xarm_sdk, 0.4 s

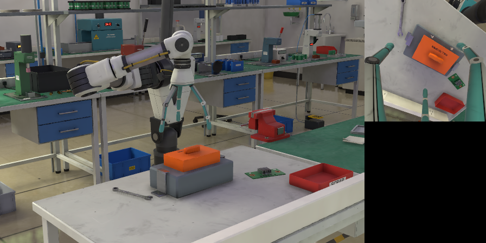R 399 -315 236, 0 0 -100, 11 99 0, 175, tips 0 -96 200, 83 48 200, -83 48 200. Base. Camera 1605 -1598 671, -67 71 -23, 73 68 -1
arm.set_servo_cartesian([398.9, -314.8, 236.5, 179.8, 0.0, 173.5])
arm.set_gripper_position(850)
arm.move_thumb(0.0, -96.2, 199.6)
arm.move_index(83.2, 48.0, 199.6)
arm.move_middle(-83.2, 48.0, 199.6)
base.move(0.0, 0.0, 0.0)

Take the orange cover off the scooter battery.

arm.set_servo_cartesian([397.8, -301.8, 224.5, 179.8, 0.0, 173.5])
arm.set_gripper_position(781)
arm.move_thumb(0.0, -84.2, 199.6)
arm.move_index(73.2, 41.9, 199.6)
arm.move_middle(-73.2, 42.0, 199.6)
